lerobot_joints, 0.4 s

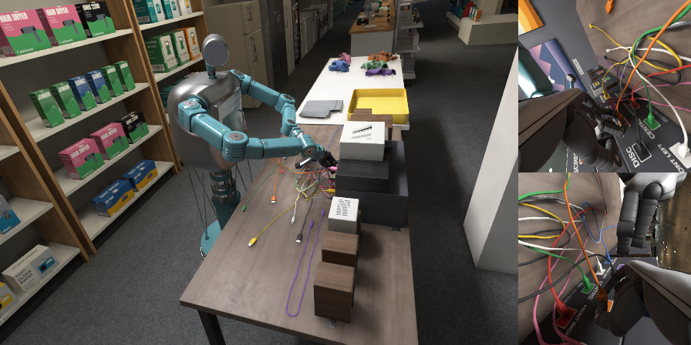R joints 83 33 -90 70 100 -32 -80, 661 -138 106, 61 -2 -79, -4 100 -6, 5, tips 16 32 107, 19 61 110, 7 45 63. L joints 66 15 -84 92 -5 -37 -8, 586 -86 147, 94 -5 -34, 5 100 0, 33, tips 15 -14 109, 16 -80 110, 6 -44 74. Torso joints 303. Base. Camera 802 -1279 830, -34 78 -52, 94 33 -12
{"right_j1.pos": 82.9, "right_j2.pos": 33.2, "right_j3.pos": -89.9, "right_j4.pos": 70.3, "right_j5.pos": 99.7, "right_j6.pos": -32.4, "right_j7.pos": -79.8, "right_grip.pos": 6, "right_thumb_x.pos": 15.6, "right_thumb_y.pos": 32.4, "right_thumb_z.pos": 107.1, "right_index_x.pos": 18.6, "right_index_y.pos": 61.1, "right_index_z.pos": 109.5, "right_middle_x.pos": 6.6, "right_middle_y.pos": 44.6, "right_middle_z.pos": 63.0, "left_j1.pos": 66.1, "left_j2.pos": 15.0, "left_j3.pos": -83.9, "left_j4.pos": 92.4, "left_j5.pos": -4.9, "left_j6.pos": -37.0, "left_j7.pos": -7.8, "left_grip.pos": 34, "left_thumb_x.pos": 15.1, "left_thumb_y.pos": -14.1, "left_thumb_z.pos": 108.7, "left_index_x.pos": 15.5, "left_index_y.pos": -80.0, "left_index_z.pos": 109.6, "left_middle_x.pos": 6.1, "left_middle_y.pos": -43.6, "left_middle_z.pos": 74.2, "t1.pos": 303.1, "forward.pos": 0.0, "left.pos": 0.0, "turn_left.pos": 0.0}

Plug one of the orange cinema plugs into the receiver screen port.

{"right_j1.pos": 81.6, "right_j2.pos": 33.0, "right_j3.pos": -87.9, "right_j4.pos": 69.0, "right_j5.pos": 101.8, "right_j6.pos": -32.3, "right_j7.pos": -82.7, "right_grip.pos": 0, "right_thumb_x.pos": 19.9, "right_thumb_y.pos": 59.7, "right_thumb_z.pos": 87.6, "right_index_x.pos": 24.6, "right_index_y.pos": 33.1, "right_index_z.pos": 84.6, "right_middle_x.pos": 6.6, "right_middle_y.pos": 44.7, "right_middle_z.pos": 63.0, "left_j1.pos": 66.1, "left_j2.pos": 15.0, "left_j3.pos": -83.9, "left_j4.pos": 92.2, "left_j5.pos": -4.8, "left_j6.pos": -36.9, "left_j7.pos": -7.7, "left_grip.pos": 34, "left_thumb_x.pos": 15.0, "left_thumb_y.pos": -13.9, "left_thumb_z.pos": 108.8, "left_index_x.pos": 15.2, "left_index_y.pos": -80.2, "left_index_z.pos": 109.8, "left_middle_x.pos": 6.4, "left_middle_y.pos": -43.7, "left_middle_z.pos": 74.1, "t1.pos": 303.1, "forward.pos": 0.0, "left.pos": 0.0, "turn_left.pos": 0.0}
